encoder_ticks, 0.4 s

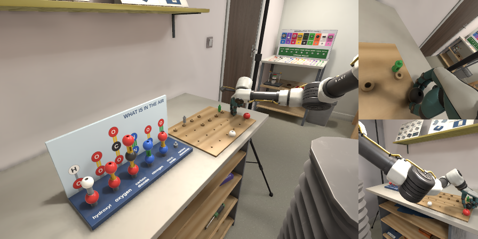R joints 4 51 72 16 -68 73, 369 -688 31, 0 0 -100, 21 -98 0, 30, tips 15 23 124, 24 68 126, 6 68 125, -10 40 65, -21 39 59. Torso joints 402. Base. Camera 338 391 520, 29 -84 -46, -95 -32 -2
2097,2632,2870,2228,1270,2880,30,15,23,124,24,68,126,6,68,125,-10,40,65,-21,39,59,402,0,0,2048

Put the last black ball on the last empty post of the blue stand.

2088,2646,2889,2242,1257,2887,14,18,55,114,22,50,121,6,53,120,-10,40,61,-20,40,54,402,0,0,2048
